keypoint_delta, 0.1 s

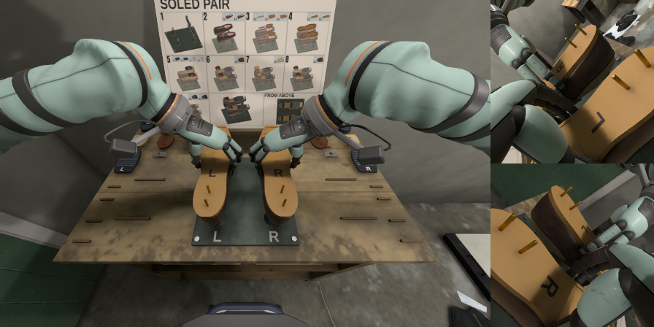R 61 263 218, 0 99 14, -100 -1 1, 61, tips 12 -1 105, 18 71 106, 3 75 107. L -58 265 220, 2 100 7, -100 2 0, 61, tips 13 2 104, 18 -70 106, 3 -73 106. Base. Head 0 33. Camera 416, 0 77 64, 100 0 0

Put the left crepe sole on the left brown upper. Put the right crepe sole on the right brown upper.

R500500500514500500487500500t501495500i500509499m501507499 L500500500483500500517499500t500507499i500487499m500491499 B500500500 E499499
